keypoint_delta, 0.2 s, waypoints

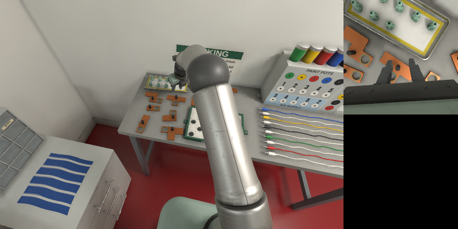R 28 635 682, -12 96 25, 90 0 44, 35. Camera 703, 0 79 61, 100 0 0

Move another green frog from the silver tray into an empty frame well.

R468504542497498503496498504
